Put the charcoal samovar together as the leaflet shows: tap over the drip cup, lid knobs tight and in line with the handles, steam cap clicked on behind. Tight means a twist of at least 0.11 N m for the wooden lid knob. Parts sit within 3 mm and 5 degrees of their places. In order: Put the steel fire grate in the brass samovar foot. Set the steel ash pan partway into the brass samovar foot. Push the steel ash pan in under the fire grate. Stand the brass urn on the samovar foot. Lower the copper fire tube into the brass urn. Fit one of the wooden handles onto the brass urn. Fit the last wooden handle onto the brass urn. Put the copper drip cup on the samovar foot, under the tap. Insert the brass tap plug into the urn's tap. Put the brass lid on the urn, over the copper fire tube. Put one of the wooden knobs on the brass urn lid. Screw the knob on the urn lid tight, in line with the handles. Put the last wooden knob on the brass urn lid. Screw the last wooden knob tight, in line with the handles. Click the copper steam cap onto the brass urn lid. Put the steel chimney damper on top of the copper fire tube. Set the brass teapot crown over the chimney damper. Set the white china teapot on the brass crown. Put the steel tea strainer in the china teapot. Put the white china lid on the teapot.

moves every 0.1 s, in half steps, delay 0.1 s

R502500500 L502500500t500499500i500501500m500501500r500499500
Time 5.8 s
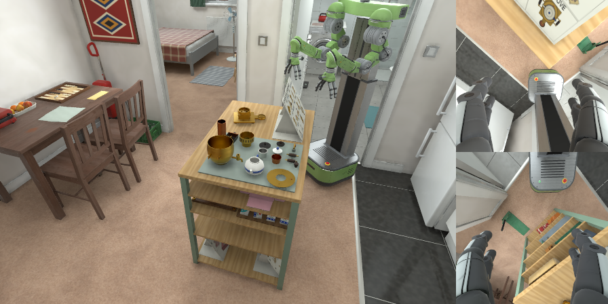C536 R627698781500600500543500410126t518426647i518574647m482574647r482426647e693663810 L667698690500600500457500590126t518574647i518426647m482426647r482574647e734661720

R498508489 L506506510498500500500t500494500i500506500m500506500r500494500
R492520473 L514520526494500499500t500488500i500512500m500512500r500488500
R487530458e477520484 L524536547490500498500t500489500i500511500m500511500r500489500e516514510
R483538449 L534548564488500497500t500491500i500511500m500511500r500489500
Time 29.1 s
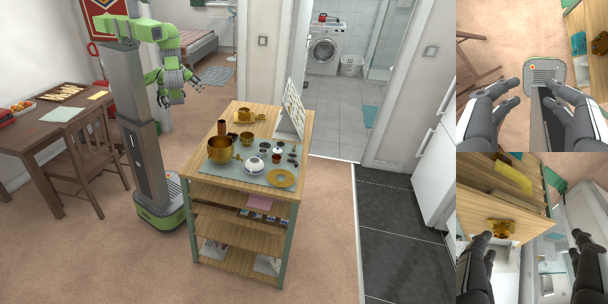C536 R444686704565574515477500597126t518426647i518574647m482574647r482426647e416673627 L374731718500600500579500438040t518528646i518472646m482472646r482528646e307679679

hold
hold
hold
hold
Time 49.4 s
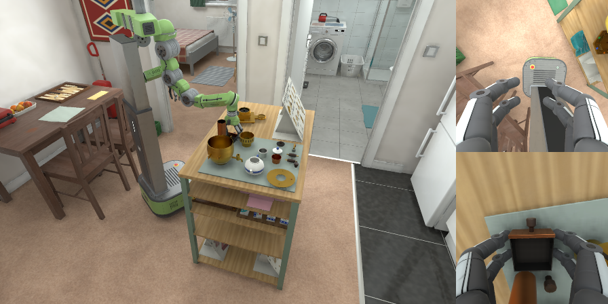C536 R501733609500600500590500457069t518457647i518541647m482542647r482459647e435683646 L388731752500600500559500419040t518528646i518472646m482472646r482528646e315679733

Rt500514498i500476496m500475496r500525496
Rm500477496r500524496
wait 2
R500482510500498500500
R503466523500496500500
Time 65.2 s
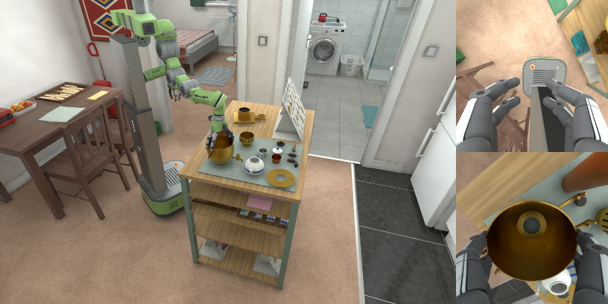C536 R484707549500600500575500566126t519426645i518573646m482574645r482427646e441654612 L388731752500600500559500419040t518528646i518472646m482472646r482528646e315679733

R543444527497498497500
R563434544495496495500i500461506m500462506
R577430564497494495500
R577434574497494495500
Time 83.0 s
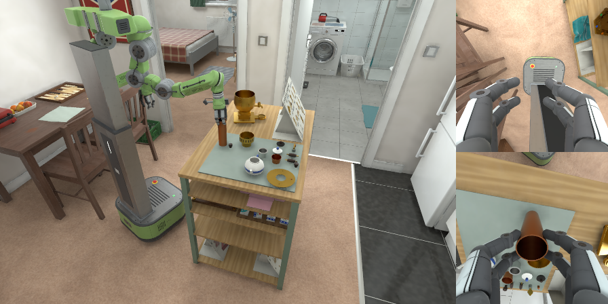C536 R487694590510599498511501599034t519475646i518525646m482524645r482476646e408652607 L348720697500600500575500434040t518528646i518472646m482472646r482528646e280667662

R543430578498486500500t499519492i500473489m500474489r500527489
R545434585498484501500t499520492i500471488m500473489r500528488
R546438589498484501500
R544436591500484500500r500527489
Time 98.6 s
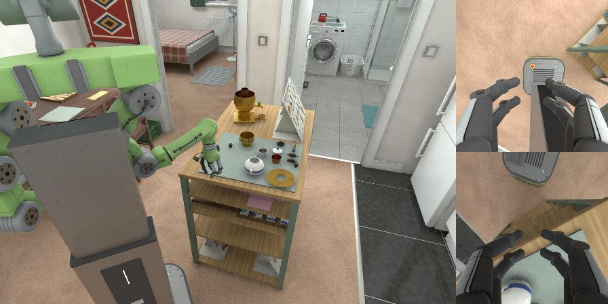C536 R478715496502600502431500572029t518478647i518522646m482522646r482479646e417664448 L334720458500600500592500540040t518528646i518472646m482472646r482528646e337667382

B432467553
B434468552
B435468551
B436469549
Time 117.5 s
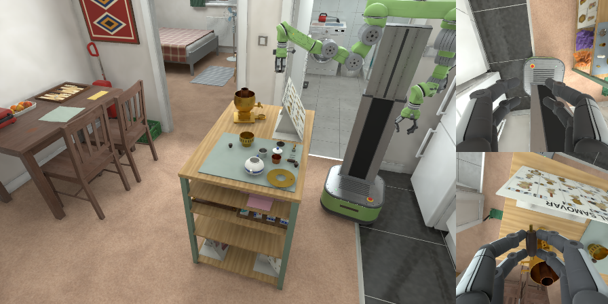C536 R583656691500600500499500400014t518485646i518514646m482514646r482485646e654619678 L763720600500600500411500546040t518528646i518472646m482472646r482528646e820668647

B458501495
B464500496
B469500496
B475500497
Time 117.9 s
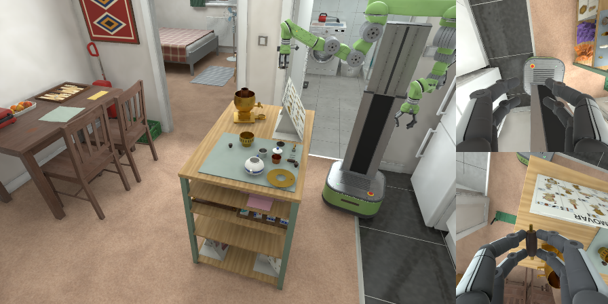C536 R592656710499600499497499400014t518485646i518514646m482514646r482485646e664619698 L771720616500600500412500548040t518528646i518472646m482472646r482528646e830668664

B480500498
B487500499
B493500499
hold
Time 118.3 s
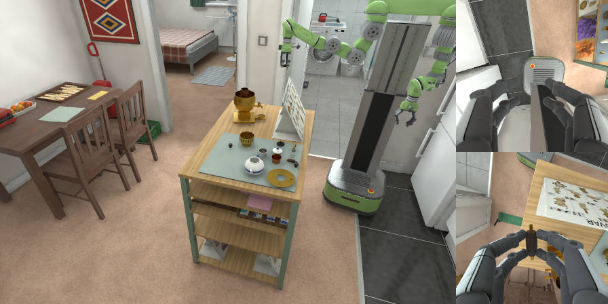C536 R595656717500600499497499400014t518485646i518514646m482514646r482485646e667619704 L774720621500600500412500548040t518528646i518472646m482472646r482528646e833668669

hold
hold
hold
hold
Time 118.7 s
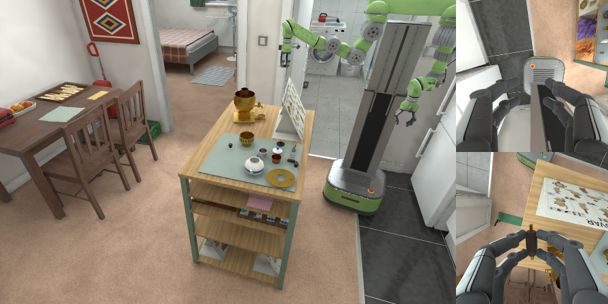C536 R595656716500600500497500400014t518485646i518514646m482514646r482485646e667619704 L773720620500600500412500548040t518528646i518472646m482472646r482528646e833668669

hold
hold
B496495505
B490485513
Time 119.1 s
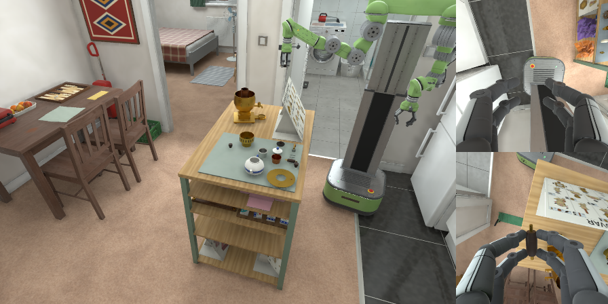C536 R595656716500600500497500400014t518485646i518514646m482514646r482485646e667619704 L774720621500600500412500548040t518528646i518472646m482472646r482528646e833668669

B483473524
B477463532
B472455540
B468448545
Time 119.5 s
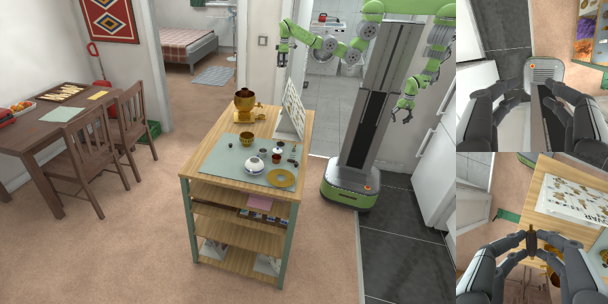C536 R588655714499600500504500400014t518485646i518514646m482514646r482485646e661619707 L772720632500600501409499542040t518528646i518472646m482472646r482528646e828668682

B465444549
B464440549
B466439551
B468445549
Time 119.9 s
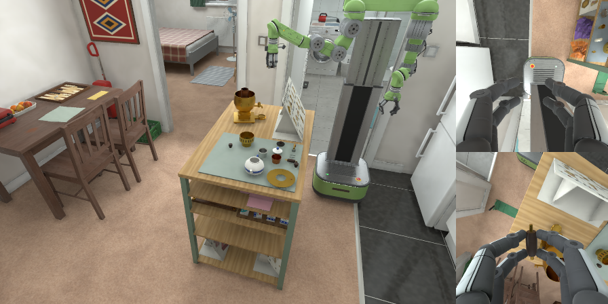C536 R569657714500600499518499402014t518485646i518514646m482514646r482485646e647619715 L764719658500600499404500529040t518528646i518472646m482472646r482528646e815668714

B471453544
B475461537
B480470528
B485479519
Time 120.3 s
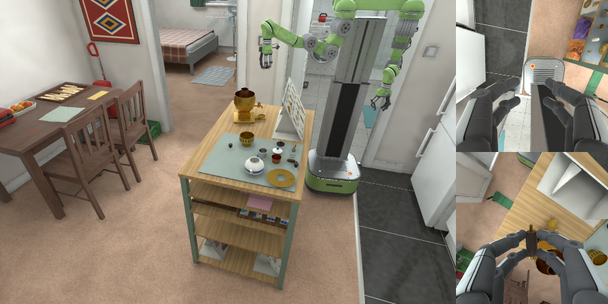C536 R559655707500600500530500404014t518485646i518514646m482514646r482485646e632619719 L759720675500600500401500517040t518528646i518472646m482472646r482528646e799668739

B492490509
hold
hold
hold
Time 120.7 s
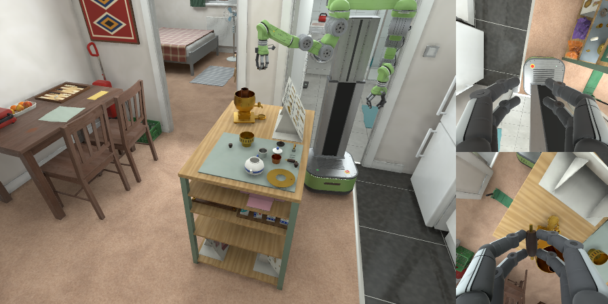C536 R555656707500600499532499405014t518485646i518514646m482514646r482485646e627619720 L755720680500600500401500515040t518528646i518472646m482472646r482528646e794668746

hold
hold
Ri501488495m501489496r501514495
hold
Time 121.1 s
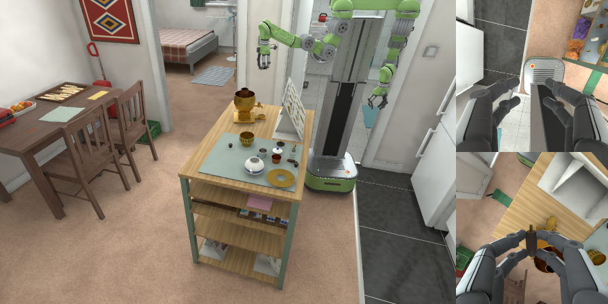C536 R556656706500600500532500405014t518485646i518514646m482514646r482485646e627619720 L756720679500600500401500514040t518528646i518472646m482472646r482528646e795668745

hold
hold
hold
R504500499 L504502499
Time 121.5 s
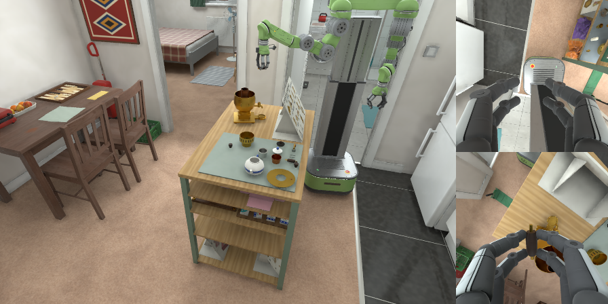C536 R555656706500600500532500405014t518485646i518514646m482514646r482485646e627619720 L756720679500600500401500514040t518528646i518472646m482472646r482528646e794668745

R501508502e498510500 L500508500e500510498
R499520504e498520500 L498520501e500522498
R500534502e500534500 L500534502e502534500
R502542500e500544500 L502544500e501540502
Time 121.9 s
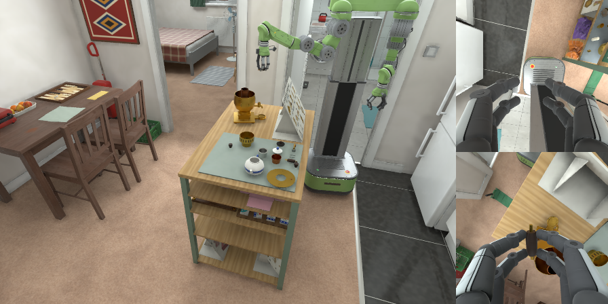C536 R555660706500600500532500405014t518485646i518514646m482514646r482485646e627623720 L756724679500600500401500515040t518528646i518472646m482472646r482528646e795672745

R504552499e500552500 L504554501e501546502
R504550499e500552500 L504554501e502548500
R504548501e500550500 L504550501e502548500
R502542500e500546500 L502544500e500546500
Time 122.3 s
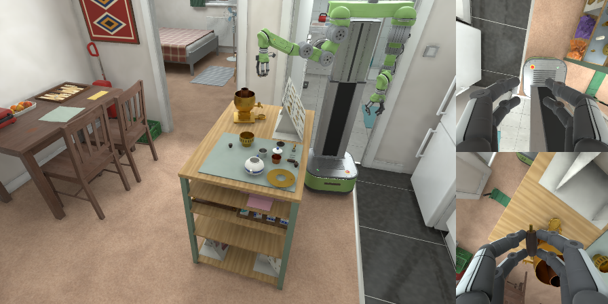C536 R556669706500600500532500405014t518485646i518514646m482514646r482485646e627631720 L756734679500600500401500514040t518528646i518472646m482472646r482528646e795679745

R501544502e500546500 L502544500e500546500
R502542500e498544500 L502544500e500546498
R502542500e500546500 L502544500e500546500
R504544501e500546500 L502546500e500546500
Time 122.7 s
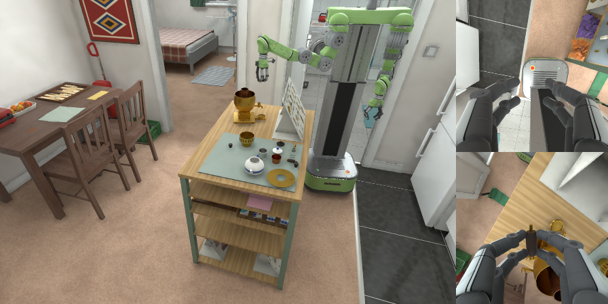C536 R555679706500600500532500405014t518485646i518514646m482514646r482485646e627641720 L756743679500600500401500514040t518528646i518472646m482472646r482528646e795688745

R504542501e500546500 L502544500e500546500
R504544501e500546500 L502546500e500546500
R502540500e498542500 L502542500e500544498
R502542500e498542500 L501544502e500544500
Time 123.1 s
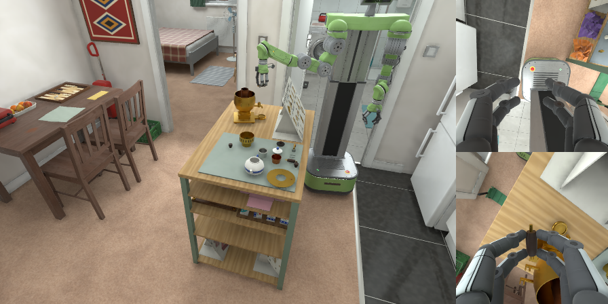C536 R556688706500600500532500405014t518485646i518514646m482514646r482485646e627650720 L756752679500600500401500514040t518528646i518472646m482472646r482528646e795698745

R502542500e498544500 L502544500e500544500
R502538500e498540500 L502540500e500544498
R502528500e498532500 L502528500e500540498
R501514502 L502516500e500528498
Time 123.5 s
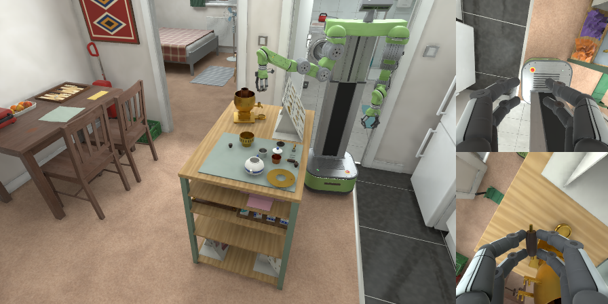C536 R555697706500600500532500405014t518485646i518514646m482514646r482485646e627659720 L756761679500600500401500514040t518528646i518472646m482472646r482528646e795707745

Le500510498
hold
hold
hold
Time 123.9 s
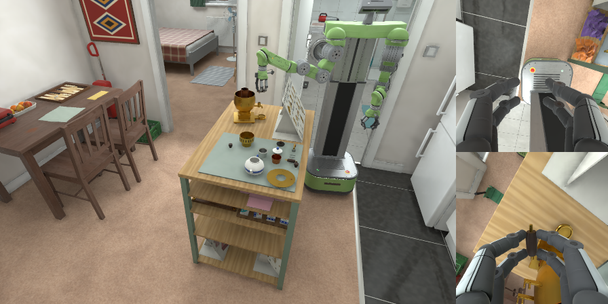C536 R555698706500600500532500405014t518485646i518514646m482514646r482485646e627661720 L756762679500600500401500514040t518528646i518472646m482472646r482528646e794710745

hold
R484490500492506498500
R461480499484514496500
R434468499474522496500e432470517
R416464498468526494500e420464524
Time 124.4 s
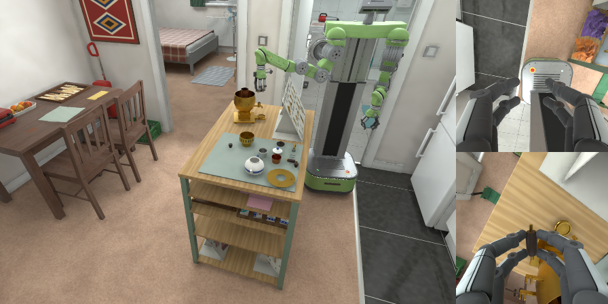C536 R552696706501600495528495404014t518485646i518514646m482514646r482485646e622660721 L756762679500600500401500514040t518528646i518472646m482472646r482528646e794710745

R408464498464530496500e417468529 Le500502500
R411472495464530497500e423480531 Le500498500
R422486492469528501500
R436500491475522502500
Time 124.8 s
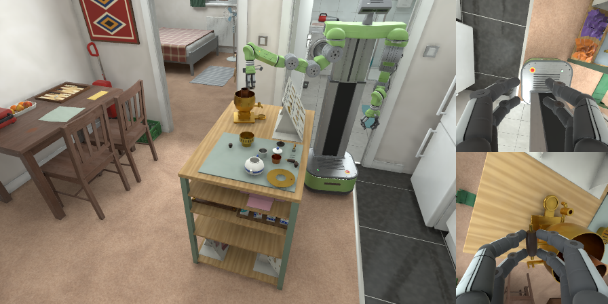C536 R534690704503596472508472404014t518485646i518514646m482514646r482486646e606652726 L756762679500600500401500514040t518528646i518472646m482472646r482528646e794710745

R461514493483514502500
R480520497489508504500
R494514499
hold
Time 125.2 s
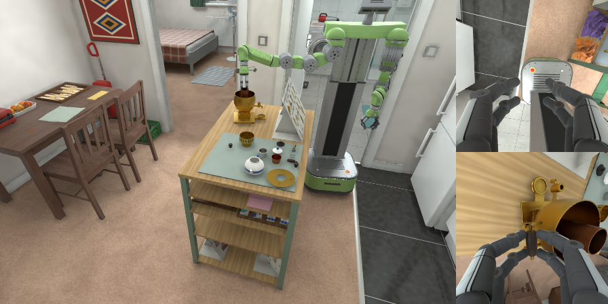C536 R524692703500592460498460408014t518485646i518514646m482514646r482486646e599652729 L756762679500600500401500514040t518528646i518472646m482472646r482528646e794710745

R502498500500502502500
hold
hold
hold
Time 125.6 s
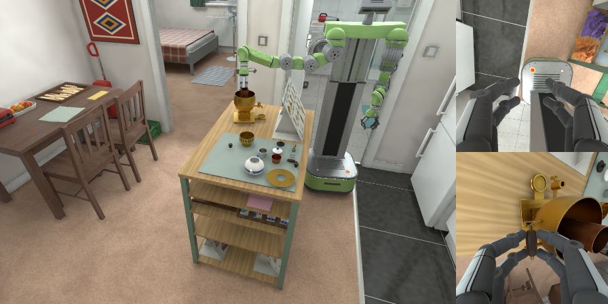C536 R524693703498591459497459409014t518485646i518514646m482514646r482486646e600654729 L756762679500600500401500514040t518528646i518472646m482472646r482528646e794710745

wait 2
R501496502
hold
R501496502i501488495m501489496r501514494
hold
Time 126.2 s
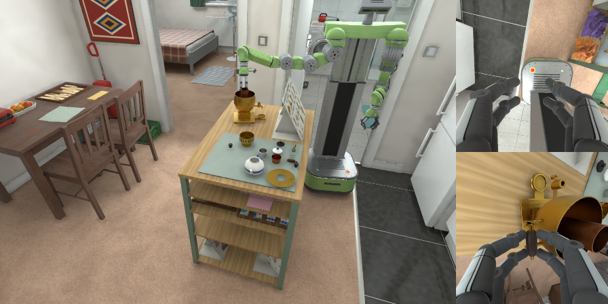C536 R523693703499591459497459409014t518485646i518514646m482514646r482486646e599654729 L756762679500600500401500514040t518528646i518472646m482472646r482528646e794710745

hold
R506498499
R509498498
R509502498
R506504499
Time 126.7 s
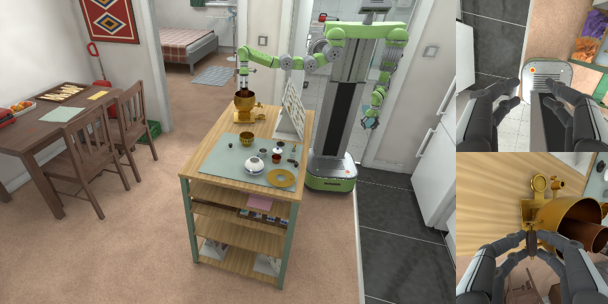C536 R524693703498591459497459409014t518485646i518514646m482514646r482486646e600654729 L756762679500600500401500514040t518528646i518472646m482472646r482528646e794710745

hold
hold
R502498500
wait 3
R504500499
R504506499
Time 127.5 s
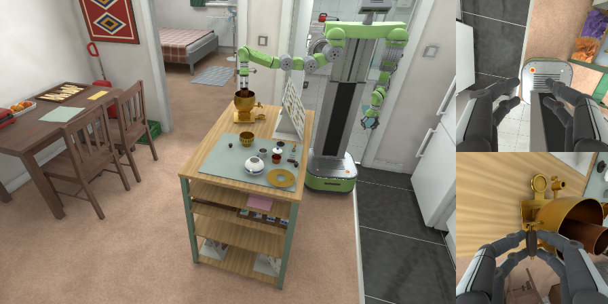C536 R524694702498591459497459409014t518485646i518514646m482514646r482486646e600655729 L756762679500600500401500514040t518528646i518472646m482472646r482528646e794710745

R504512501
R504514501
R502514500
R502508500
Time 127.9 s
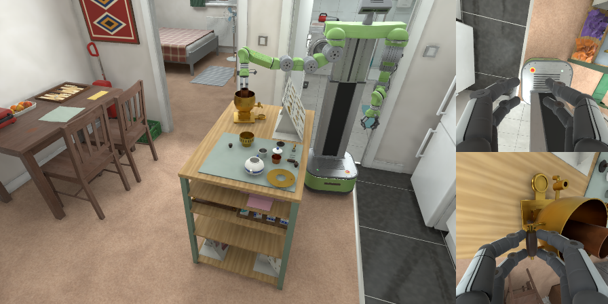C536 R524696702498591459497459409014t518485646i518514646m482514646r482486646e600657729 L756762679500600500401500514040t518528646i518472646m482472646r482528646e794710745

hold
hold
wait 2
Rt500504498i501494498m501494498r501507497
Rt500501500i500499500m500499500r500501500
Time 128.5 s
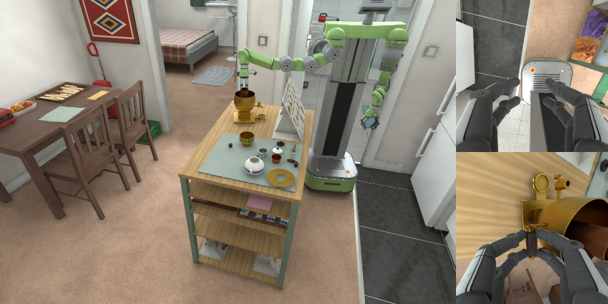C536 R524697702498591459497459409014t518485646i518514646m482514646r482486646e600658729 L756762679500600500401500514040t518528646i518472646m482472646r482528646e794710745

Rt500499500i500501500m500501500r500499500
Rt500498500i500501500m500501500r500499500
Rt500498500i500502500m500502500r500498500
Rt500498500r500498500
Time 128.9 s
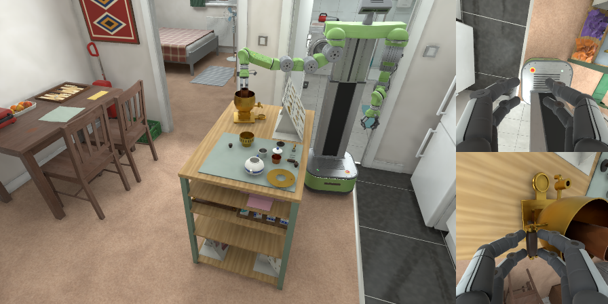C536 R524697702498591459497459409018t518482646i518517647m482516647r482484646e600658729 L756762679500600500401500514040t518528646i518472646m482472646r482528646e794710745

Rt500499500
Ri500502500m500502500r500498500
R503488505i500502500m500502500
R505468512t500499500i500502500m500502500
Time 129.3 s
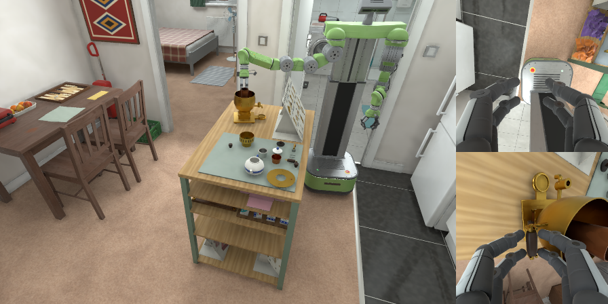C536 R524697703499591459497459409021t518481646i518518647m482518647r482481646e600657729 L756762679500600500401500514040t518528646i518472646m482472646r482528646e794710745

R513450505500496502500t500494500i500506500m500506500r500494500
R526444486501490504500t500493500i500507500m500507500r500493500
R541446458501482506500
R557448433500474508500
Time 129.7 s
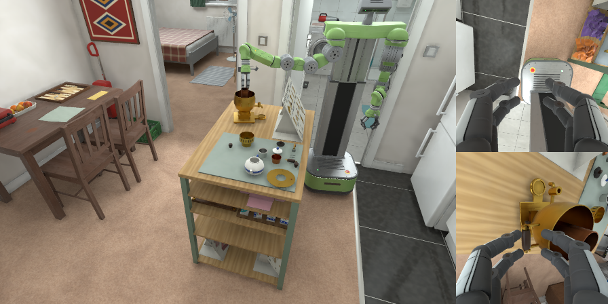C536 R527688702498591460502460409033t518475646i518524647m482524647r482476646e601655729 L756762679500600500401500514040t518528646i518472646m482472646r482528646e794710745

R567454419500468510500
R571460410500466510500
R569466408500466510500
R569470408498466510500e539490456
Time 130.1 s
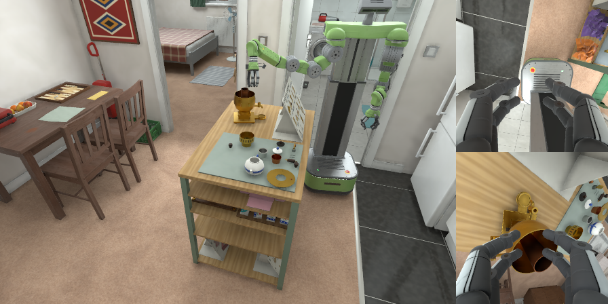C536 R540679685499591459525461411036t518474646i518526647m482526647r482474646e608655721 L756762679500600500401500514040t518528646i518472646m482472646r482528646e794710745

R569472410498466510500e543482459 Le500496500
R571470408497466512500e544482461
R573472409495466511500e540490460 Le500500500
R573472411496466509500
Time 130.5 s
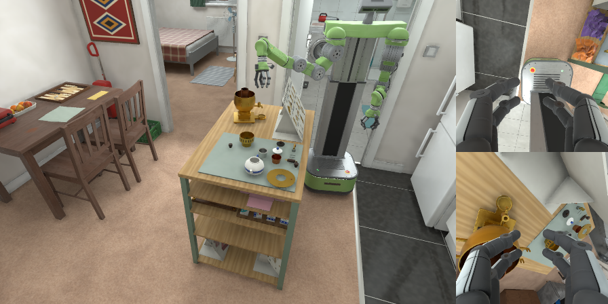C536 R554673666501591458548463421036t518474646i518526647m482526647r482474646e617653713 L756762679500600500401500515040t518528646i518472646m482472646r482528646e794709745

R574472413496466509500
R576472415496466509500
R577474418496466507500
R576476422497468505500
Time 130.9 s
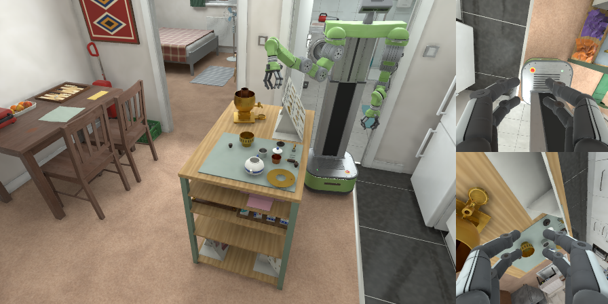C536 R571668645506590457570465438036t518474646i518526647m482526647r482474646e626651703 L756762679500600500401500514040t518528646i518472646m482472646r482528646e795709745

R574480429497470505500
R568488440497474505500
R567500450499476504500
R571512451503476505500
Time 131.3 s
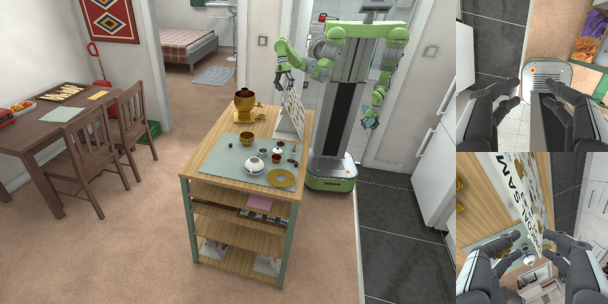C536 R583665633510590457581467451036t518474646i518526647m482526647r482474646e630650698 L756762679500600500401500514040t518528646i518472646m482472646r482528646e795709745

R577532455505476505500
R578556459507476504500
R578576467509476504500
R571586478511476505500
